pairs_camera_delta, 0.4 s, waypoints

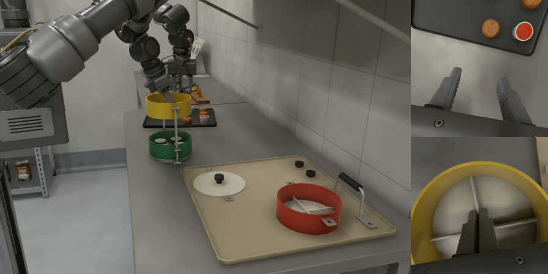R -110 -103 1183, 38 81 45, 33 33 -88, 3. L -91 -188 1412, 0 87 50, 100 -2 5, 49. Base. Camera 484, 0 -94 -35

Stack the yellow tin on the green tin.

R: position x=+0 y=+9 z=+3 rotation rx=-0.2 ry=+0.2 rz=-0.3 grip=-3 | L: position x=+0 y=+0 z=+0 | base forward=+0 left=+0 turn_left=+0.0
